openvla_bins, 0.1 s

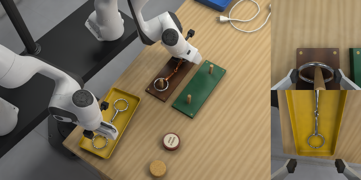R -159 170 1435, 7 51 86, 90 34 -27, 80. L 228 -170 1676, 32 15 94, 80 48 -35, 69. Camera 1418, -7 -50 -86

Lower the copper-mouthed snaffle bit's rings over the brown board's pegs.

128 128 128 128 128 128 255 128 128 128 128 128 128 254
